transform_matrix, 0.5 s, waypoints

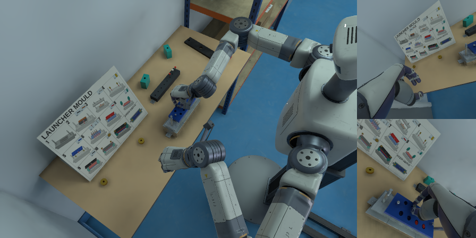R 563 2 110, 3 1 -100, 98 -18 3, 0, tips 15 36 125, 16 57 127, 6 44 66, -10 41 59, -21 41 54. L 449 319 243, -1 0 -100, -100 -9 1, 23, tips 14 -28 125, 24 -65 125, 6 -66 126, -10 -40 66, -22 -39 60. Base. Camera 324 591 1045, 19 -48 -86, -93 -37 0
right matrix: 0.175 0.984 0.034 0.563 0.985 -0.175 0.009 0.002 0.015 0.032 -0.999 0.110; gripper: 0.000; thumb: 0.015 0.036 0.125; index: 0.016 0.057 0.127; middle: 0.006 0.044 0.066; ring: -0.010 0.041 0.059; little: -0.021 0.041 0.054
left matrix: 0.088 -0.996 -0.007 0.449 -0.996 -0.088 0.001 0.319 -0.002 0.007 -1.000 0.243; gripper: 0.023; thumb: 0.014 -0.028 0.125; index: 0.024 -0.065 0.125; middle: 0.006 -0.066 0.126; ring: -0.010 -0.040 0.066; little: -0.022 -0.039 0.060
base: 0.000 0.000 0.000

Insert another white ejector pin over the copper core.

right matrix: 0.174 0.984 0.032 0.563 0.985 -0.174 0.009 0.002 0.014 0.031 -0.999 0.109; gripper: 0.012; thumb: 0.015 0.028 0.125; index: 0.015 0.065 0.125; middle: 0.006 0.045 0.070; ring: -0.010 0.039 0.062; little: -0.021 0.040 0.057
left matrix: 0.089 -0.996 -0.008 0.450 -0.996 -0.089 0.002 0.320 -0.002 0.008 -1.000 0.243; thumb: 0.015 -0.027 0.124; middle: 0.006 -0.066 0.125; little: -0.021 -0.039 0.059
